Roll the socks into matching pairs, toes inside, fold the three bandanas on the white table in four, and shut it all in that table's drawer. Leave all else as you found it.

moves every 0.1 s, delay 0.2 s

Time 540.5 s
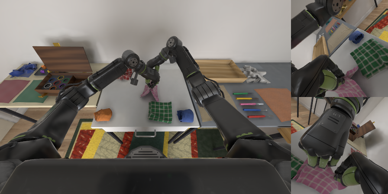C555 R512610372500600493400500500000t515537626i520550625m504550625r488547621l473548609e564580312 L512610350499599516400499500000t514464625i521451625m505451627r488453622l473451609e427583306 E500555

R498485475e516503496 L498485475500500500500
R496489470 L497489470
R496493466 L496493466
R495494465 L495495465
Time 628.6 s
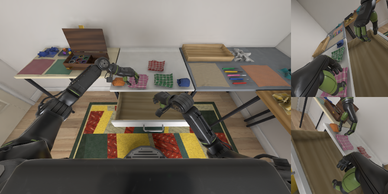C555 R523628330496600507446492584036t515521624i521572626m504572625r487573621l472574609e586620261 L481621366520598506406521473029t515475624i521431625m504431625r487432622l473429610e410589296 E500555

R522490526498485499500
R521492524498486499500
R520494523498486500500
R518495522499487499500
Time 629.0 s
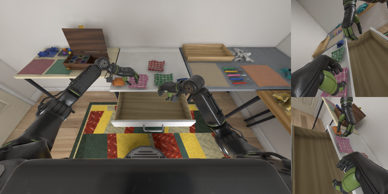C555 R532622342497600503428496569036t515521624i521572626m504572625r487573621l472574609e593611273 L481621366520598506406521474029t515475624i521431625m504431625r487432622l473429610e410589296 E500555

R517496521500488499500
R516497518500489499500
R516498517500490500500
R515498516500491499500
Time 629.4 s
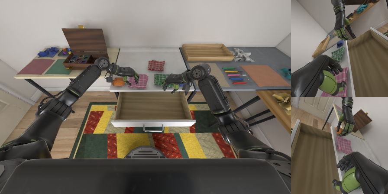C555 R540620352498600501416498554036t515521624i521572626m504572625r487573621l472574609e596604282 L481621366520598506406521474029t515475624i521431625m504431625r487432622l473429610e410589296 E500555

R514498515500491499500
R513499514499491499500
R512500512499492499500
R507500507
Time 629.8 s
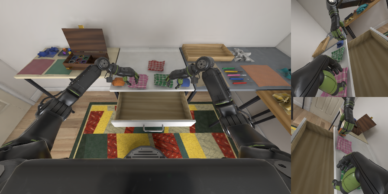C555 R546618359499600500409499541036t515521624i521572626m504572625r487573621l472574609e596599288 L481621366520598506406521474029t515475624i521431625m504431625r487432622l473429610e410589295 E500555

R502500502501499500500
hold
hold
hold
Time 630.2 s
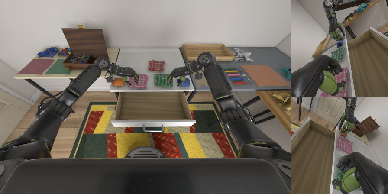C555 R549618363500600499406500534036t515521624i521572626m504572625r487573621l472574609e595596291 L481621366520598506406521474029t515475624i521431625m504431625r487432622l473429610e410589295 E500555

hold
R499501499
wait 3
B503499500
B513495499
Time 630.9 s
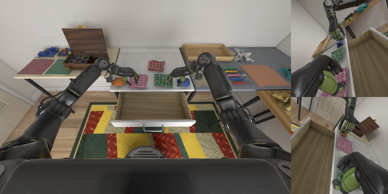C555 R549618363500600500406500534036t515521624i521572626m504572625r487573621l472574609e595596291 L481621366520598506406521474029t515475624i521431625m504431625r487432622l473429610e410589295 E500555

B526489499
B537484498
B543481498
B545481498
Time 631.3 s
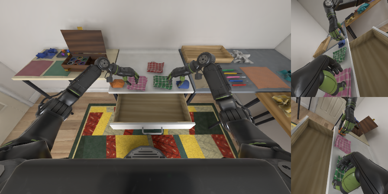C555 R550618364500600500406500534036t515521624i521572626m504572625r487573621l472574609e595596291 L481620367521598507406522474029t515475624i521431625m504431625r487432622l473429610e410589296 E500555

B541483498
B532487498
B519492499
hold
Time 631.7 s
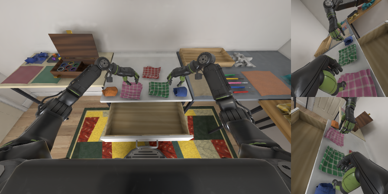C555 R549619362500600499406500534036t515521624i521572626m504572625r487573621l472574609e594596288 L481621365520598506406521473029t515475624i521431625m504431625r487432622l473429610e409589292 E500555

hold
hold
hold
hold
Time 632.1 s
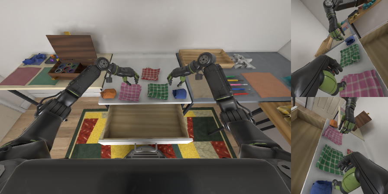C555 R549618362500600500406500534036t515521624i521572626m504572625r487573621l472574609e596596291 L481620365520598506406521474029t515475624i521431625m504431625r487432622l473429610e409589295 E500555

hold
hold
hold
hold
